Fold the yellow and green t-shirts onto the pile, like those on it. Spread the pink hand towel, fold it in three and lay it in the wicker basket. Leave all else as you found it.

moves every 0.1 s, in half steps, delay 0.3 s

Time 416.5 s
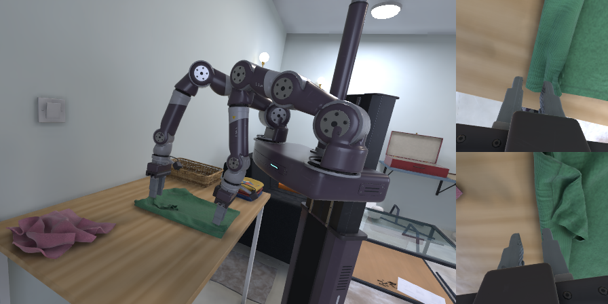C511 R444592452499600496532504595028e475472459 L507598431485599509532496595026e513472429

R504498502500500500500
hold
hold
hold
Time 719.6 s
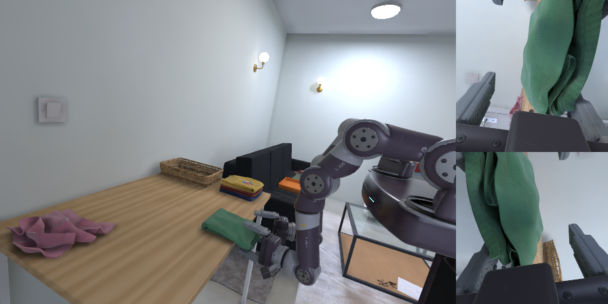C511 R543608455401504514496400501094e599538447 L532608431421504561503600498094e574538399

hold
R502498500500500500495 L502498500500500500495
hold
R502498498500500500495 L502498498500500500495
hold
R500498500500500502495 L502498498500500502495
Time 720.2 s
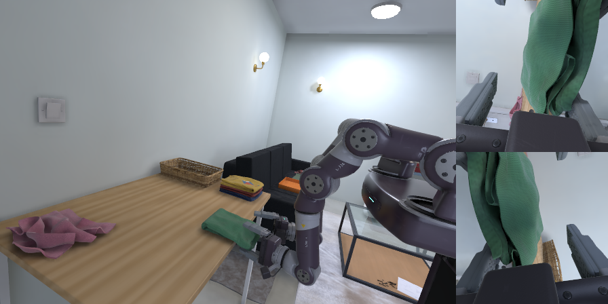C511 R543608455401504514496400501089e599538447 L532608431421504561503600498089e574538399

L502498500
R502498500500500500495 L502498500500500500495
hold
R502498498500500500495 L502498500500500500495
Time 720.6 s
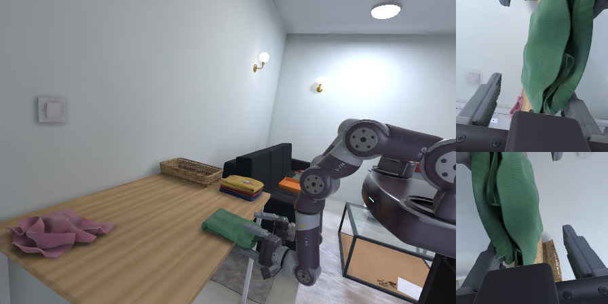C511 R543608455401503514497400501079e599538447 L533608431421503561502600498079e575538399

hold
R502498500502500500495 L500498500500500500495
hold
R502498500500500500495 L502498498500500500495
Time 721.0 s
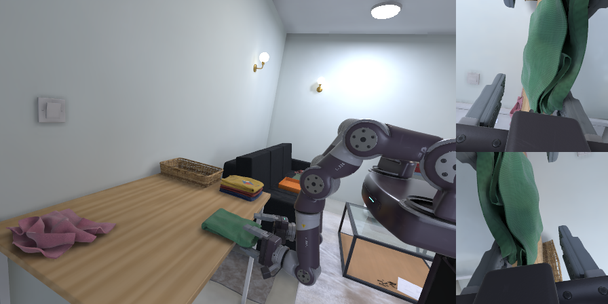C511 R543608455401503514497400501069e599538447 L533608431421503561503600498069e575538399

hold
R500498498500500500495 L502498500500500500495
L500498500
R502498500500500500495 L500498500500500500495
